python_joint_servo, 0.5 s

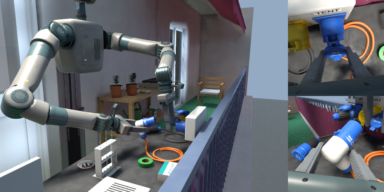R joints 22 49 -67 107 -37 7 -91, 502 -74 112, 42 87 -27, 85 -48 -23, 64. L joints 82 4 -108 78 75 -68 80, 650 -60 135, 17 0 -99, 0 -100 0, 51. Torso joints 882. Camera 996 -1081 483, -43 88 -18, 90 44 0
right.servo_j([0.391, 0.863, -1.167, 1.871, -0.642, 0.131, -1.586])
right.gripper.move(0.064)
left.servo_j([1.427, 0.076, -1.885, 1.366, 1.311, -1.188, 1.388])
left.gripper.move(0.051)
torso.move(0.882)

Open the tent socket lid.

right.servo_j([0.492, 0.826, -1.261, 1.860, -0.509, 0.010, -1.402])
right.gripper.move(0.054)
left.servo_j([1.469, 0.094, -1.863, 1.428, 1.323, -1.227, 1.417])
left.gripper.move(0.040)
